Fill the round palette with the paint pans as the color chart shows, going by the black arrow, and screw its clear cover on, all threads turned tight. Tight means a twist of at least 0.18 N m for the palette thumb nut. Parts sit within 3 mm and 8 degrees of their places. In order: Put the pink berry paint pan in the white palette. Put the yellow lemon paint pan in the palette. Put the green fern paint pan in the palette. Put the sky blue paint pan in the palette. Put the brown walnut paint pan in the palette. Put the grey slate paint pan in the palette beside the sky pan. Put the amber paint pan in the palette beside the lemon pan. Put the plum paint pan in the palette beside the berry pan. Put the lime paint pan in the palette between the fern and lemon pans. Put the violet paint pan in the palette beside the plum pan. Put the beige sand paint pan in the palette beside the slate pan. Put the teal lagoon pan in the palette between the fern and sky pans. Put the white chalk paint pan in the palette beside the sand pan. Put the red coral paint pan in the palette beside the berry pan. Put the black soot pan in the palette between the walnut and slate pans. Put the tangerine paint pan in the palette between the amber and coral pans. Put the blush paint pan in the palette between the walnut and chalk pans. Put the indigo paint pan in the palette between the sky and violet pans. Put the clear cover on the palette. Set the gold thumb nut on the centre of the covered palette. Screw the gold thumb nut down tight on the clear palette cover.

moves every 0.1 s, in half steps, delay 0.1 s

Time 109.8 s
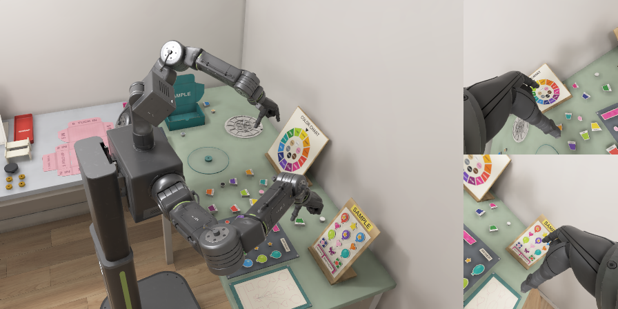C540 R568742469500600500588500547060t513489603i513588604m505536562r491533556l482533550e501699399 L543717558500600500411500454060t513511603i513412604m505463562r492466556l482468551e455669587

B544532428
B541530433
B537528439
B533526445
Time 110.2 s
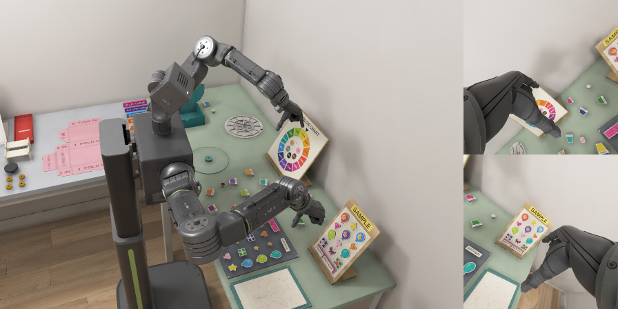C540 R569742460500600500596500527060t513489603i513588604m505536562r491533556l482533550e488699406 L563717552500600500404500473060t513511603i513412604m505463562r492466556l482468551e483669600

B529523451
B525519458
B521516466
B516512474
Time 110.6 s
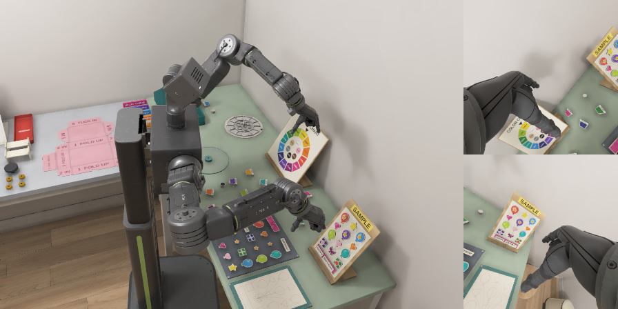C540 R568742455500600500599500513060t513489603i513588604m505536562r491533556l482533550e480699413 L575717547500600500401500487060t513511603i513412604m505463562r492466556l482468551e505669605

B510508482
B505505490
hold
hold
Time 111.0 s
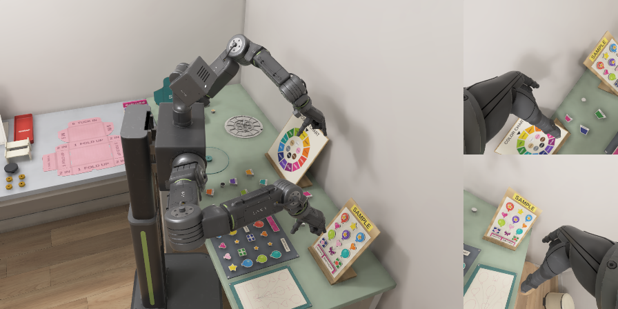C540 R568742453500600500600500509060t513489603i513588604m505536562r491533556l482533550e477699416 L580717544500600500400500492060t513511603i513412604m505463562r492466556l482468551e513669606

hold
Ll500499499
hold
hold
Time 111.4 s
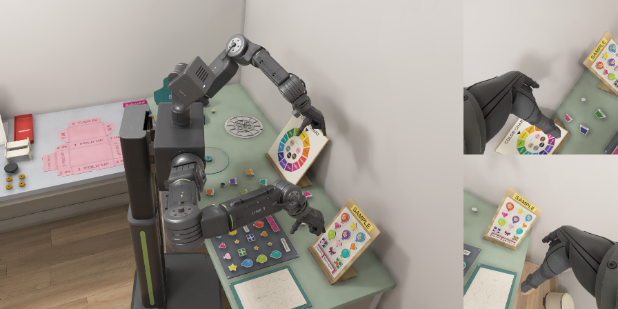C540 R568742452500600500600500509060t513489603i513588604m505536562r491533556l482533550e477699416 L579717544500600500400500492060t513511603i513412604m505463562r492466556l482467550e513669606

hold
hold
L502528511502498500500t500495501i500506501
L510562518504496501500t500489501i500511501
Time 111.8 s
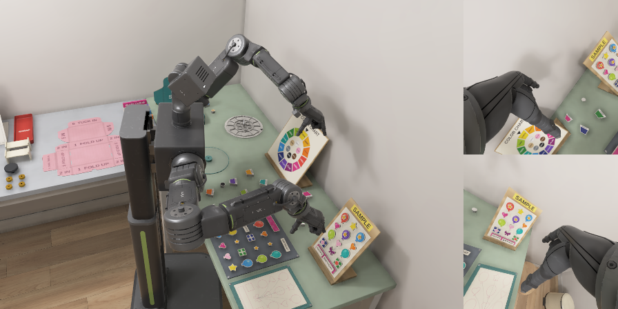C540 R567742453500600500600500509060t513489603i513588604m505536562r491533556l482533550e477699416 L579717544500600500400500492060t513511603i513413604m505463562r492466556l482467550e513669606

L519604528508492500500t500488501i500512501
L523630535512490500500t500487500i500508499
L524646540516488501500t500496501i500499500e553554492
L524654542518486502500t501483500i501513500m500500498r500500498l500500499e557560483
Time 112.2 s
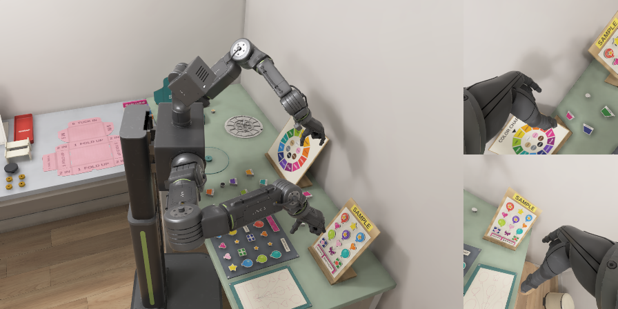C540 R568742453500600500600500509060t513489603i513588604m505536562r491533556l482533550e477699416 L583734549499600505401500487039t513496605i513426606m505463562r492466556l482467550e517673606

L522656541520484502500t500497500i500503500m501500500r499500500l500501500e564578485
L523658539520484504500t500489499i500511499m500500499r500500499l500500499e564586478
L524658540520484504500t499504499i499496499m500500501r500500501l500500501
L524658540520484504500
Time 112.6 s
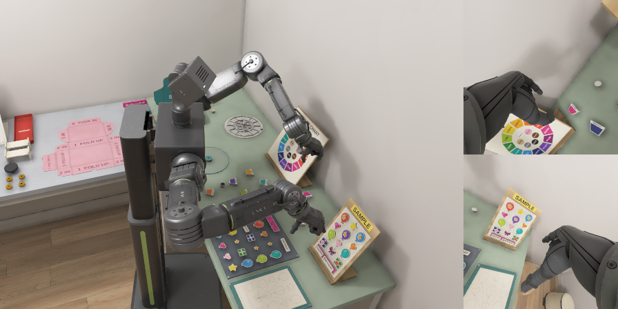C540 R568742453500600500600500509060t513489603i513588604m505536562r491533556l482533550e477698416 L587759555496599516402499479026t513487605i513434606m505463561r491466555l482467549e527684604

L523658539520486504500e554612474
L521658539518486504500t500503500e548616473
L519656537514488503500e540618476
L516650532510490500500e530622484
